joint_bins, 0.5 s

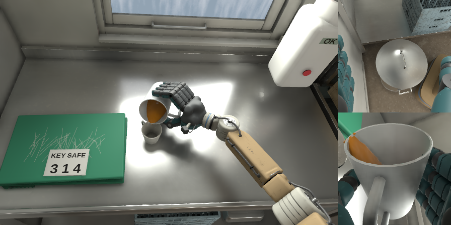R joints 22 45 51 -45 34 104, 727 -552 129, 97 24 -10, 18 -31 93, 97, tips 0 -69 180, 43 54 183, 14 54 183, -14 54 183, -43 54 183. L joints 1 44 89 90 -68 25, 484 330 -4, 36 -67 -64, -84 -54 9, 156, tips 0 97 180, 43 -93 183, 14 -93 183, -14 -93 183, -43 -93 183. Torso joints 577. Camera 372 -117 851, 34 -47 -81, -74 -67 8

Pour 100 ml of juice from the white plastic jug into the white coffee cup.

126 127 132 131 125 117 134 128 128 128 128 128 128 128 128 128 128 128 128 128 128 128 128 128 128 128 128 128 255 128 128 128 128 128 128 128 128 128 128 128 128 128 128 128 128
